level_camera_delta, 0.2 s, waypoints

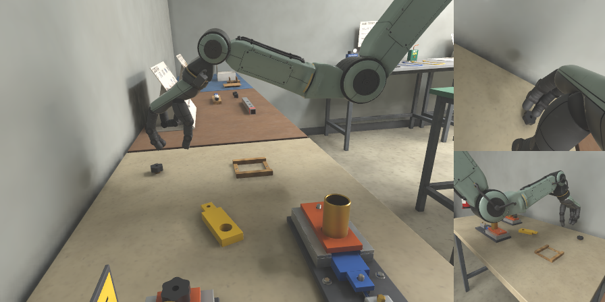R -155 240 721, -1 100 5, -98 -2 19, 49, tips 20 22 149, 31 90 150, 8 90 149, -13 48 80. Camera 351, -2 35 94, 100 6 0

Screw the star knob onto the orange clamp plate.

R464514531498503502499t500500500i500500500m500499500r500500500
